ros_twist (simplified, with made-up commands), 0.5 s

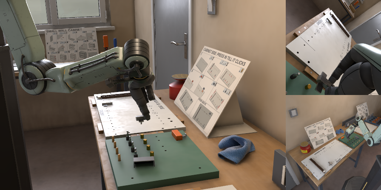R 454 232 89, 16 20 -97, -68 74 4, 2, tips 19 40 148, 22 68 151, 8 54 76, -13 52 68. Base. Camera 1021 -616 457, -54 79 -28, 83 55 -4

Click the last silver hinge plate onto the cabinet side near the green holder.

twist: {linear: {x: -0.227, y: 0.057, z: -0.017}, angular: {x: -0.02, y: 0.01, z: 0.01}}
gripper: {position: 0.001}
thumb: {thumb_x: 0.000, thumb_y: 0.000, thumb_z: 0.000}
index: {index_x: 0.000, index_y: 0.000, index_z: 0.000}
middle: {middle_x: 0.000, middle_y: 0.000, middle_z: 0.000}
ring: {ring_x: 0.000, ring_y: 0.000, ring_z: 0.000}
cmd_vel: {linear: {x: 0.000, y: 0.000}, angular: {z: 0.000}}
